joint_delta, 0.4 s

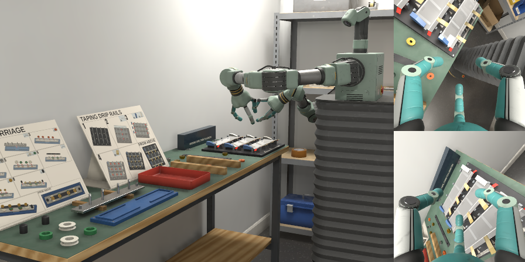R joints 44 21 -57 129 53 -137 -67, 535 -96 154, 81 -4 -59, -59 3 -81, 70, tips 0 -43 147, 37 21 147, -37 22 146. L joints 84 56 -85 94 -86 93 -109, 473 226 189, -16 -57 -80, -36 -72 59, 71, tips 0 44 147, 38 -21 147, -37 -22 146. Torso joints 435. Base. Camera -338 2470 505, 43 -89 -16, -90 -43 0

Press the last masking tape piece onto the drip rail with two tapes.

R534555520488518571457500t500500500i500500500m500500500 L500501500500500500499499t500500500i499500500m500501501 B500500500
